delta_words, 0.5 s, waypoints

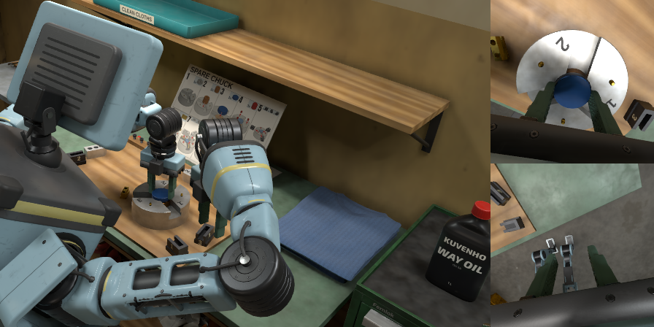R 4 662 873, 0 100 0, 63 0 -77, 45. L -141 809 1198, 0 100 0, 93 0 -36, 49. Base. Camera 893, 6 50 86, 99 -11 0

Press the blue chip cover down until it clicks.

R right 0 tipaway 0 L up 4 tipaway 0 open 13
